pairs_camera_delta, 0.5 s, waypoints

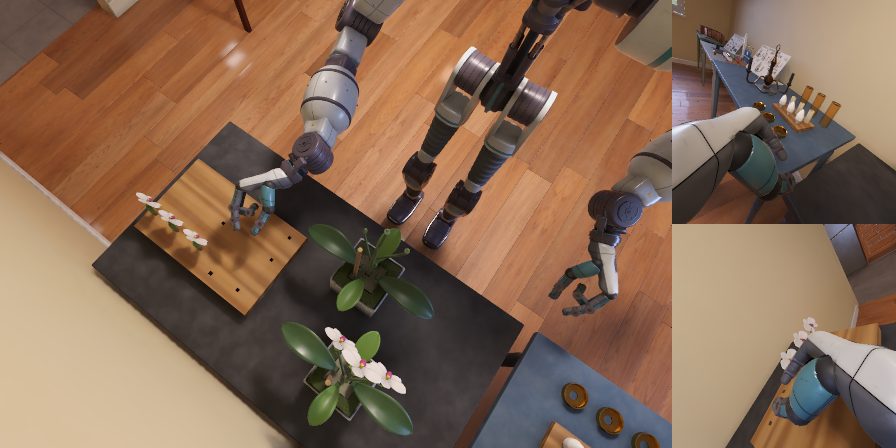R -229 5 1039, -26 96 6, -95 -27 13, 13, tips 22 35 153, 23 81 155, 9 55 93. L 561 192 1005, -65 61 44, -55 -79 28, 12, tips 21 -35 153, 23 -81 155, 9 -54 93. Base. Camera 1147, 0 -32 -95

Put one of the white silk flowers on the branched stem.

R: position x=-112 y=+7 z=+94 rotation rx=-4.3 ry=+3.6 rz=+20.7 grip=-1 thumb thumb_x=+0 thumb_y=+0 thumb_z=+0 index index_x=+0 index_y=+0 index_z=-1 middle middle_x=+0 middle_y=+0 middle_z=+0 | L: position x=+0 y=+0 z=+0 rotation rx=+0.0 ry=+0.0 rz=+0.0 grip=-1 thumb thumb_x=+0 thumb_y=+0 thumb_z=+0 index index_x=+0 index_y=+0 index_z=+0 middle middle_x=+0 middle_y=+0 middle_z=+0 | base forward=+0 left=+0 turn_left=+0.0
